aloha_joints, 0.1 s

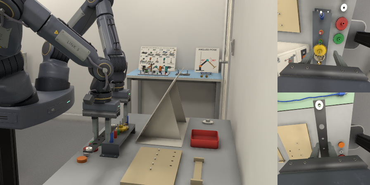R joints 34 42 32 106 -58 51 -56, 449 -272 901, 0 0 -100, -100 0 0, 27. L joints -29 55 -2 103 -28 35 -38, 414 -1 883, 0 0 -100, -100 0 0, 67. Torso joints 581. Base. Camera 782 -1205 1257, -22 95 -21, 97 22 1
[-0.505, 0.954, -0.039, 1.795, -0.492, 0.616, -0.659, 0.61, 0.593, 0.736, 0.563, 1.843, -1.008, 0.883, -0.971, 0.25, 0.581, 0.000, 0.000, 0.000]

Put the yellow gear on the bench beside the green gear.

[-0.464, 1.033, -0.057, 1.746, -0.514, 0.570, -0.680, 0.61, 0.593, 0.735, 0.563, 1.844, -1.008, 0.883, -0.971, 0.00, 0.581, 0.000, 0.000, 0.000]
